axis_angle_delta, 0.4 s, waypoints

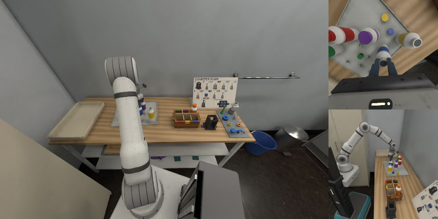R 354 -501 170, 0 0 -100, -93 37 0, 21. Base. Head -72 43. Camera -51 71 750, 22 -70 -68, -95 -31 0

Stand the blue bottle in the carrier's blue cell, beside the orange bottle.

position: -3.5 0.2 13.5; rotation: -0.82 -0.57 -0.01 0.1; gripper: 0.0
base: 0.0 0.0 0.0
